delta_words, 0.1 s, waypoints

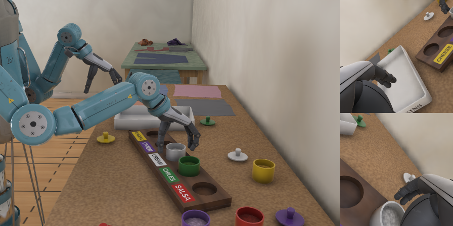R 30 402 878, 0 100 0, 93 0 36, 80, tips 15 -1 125, 21 94 126, 4 94 125. L -235 310 1158, 0 100 0, -98 0 -20, 96, tips 15 12 123, 21 -106 124, 4 -106 125. Base. Camera 458, 1 32 95, 100 -3 0

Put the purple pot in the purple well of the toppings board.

R up 26 near 1 cw 1 open 1t500500500i500500500m500501501 L right 0 B500500500
